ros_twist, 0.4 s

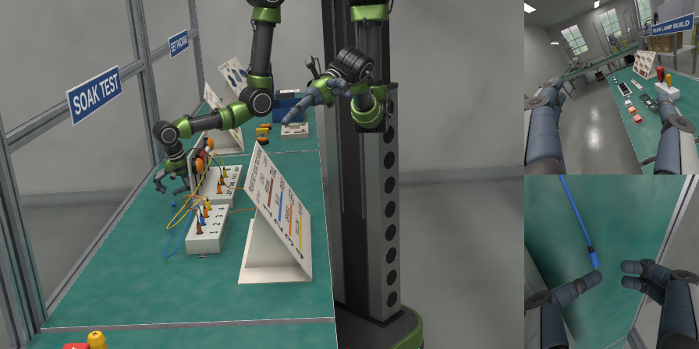R 478 -380 850, 21 -39 -90, 74 -54 40, 23, tips 0 -21 130, 12 20 131, -12 19 131. L 574 461 1277, 81 58 -7, 50 -75 -43, 126, tips 0 75 145, 12 -74 147, -12 -74 147. Base. Camera 1466 1337 1556, -60 -73 -32, -75 66 -9

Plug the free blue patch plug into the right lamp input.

right_twist: {linear: {x: -0.020, y: 0.022, z: -0.055}, angular: {x: 0.38, y: 0.49, z: 0.04}}
right_gripper: {position: 0.023}
right_thumb: {thumb_x: 0.000, thumb_y: 0.000, thumb_z: 0.000}
right_index: {index_x: 0.000, index_y: 0.000, index_z: 0.000}
right_middle: {middle_x: 0.000, middle_y: 0.000, middle_z: 0.000}
left_twist: {linear: {x: -0.002, y: 0.002, z: 0.000}, angular: {x: 0.00, y: 0.00, z: 0.00}}
left_gripper: {position: 0.126}
left_thumb: {thumb_x: 0.000, thumb_y: 0.000, thumb_z: 0.000}
left_index: {index_x: 0.000, index_y: 0.000, index_z: 0.000}
left_middle: {middle_x: 0.000, middle_y: 0.000, middle_z: 0.000}
cmd_vel: {linear: {x: -0.001, y: 0.001}, angular: {z: 0.000}}
